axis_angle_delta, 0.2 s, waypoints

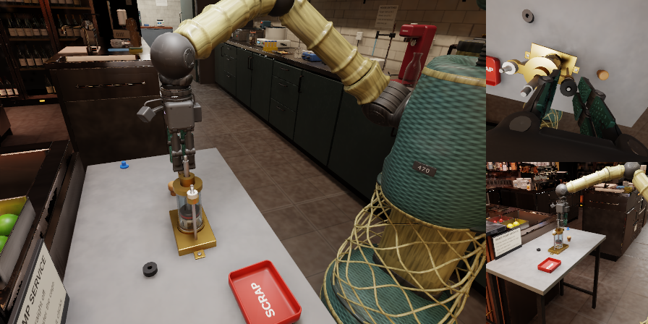R 811 -311 185, 0 -1 -100, -25 -97 0, 34. Base. Camera 1037 231 496, -53 -70 -48, -81 59 3

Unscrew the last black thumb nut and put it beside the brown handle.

position: 1.6 -0.2 0.0; gripper: 3.4
base: 0.0 0.0 0.0
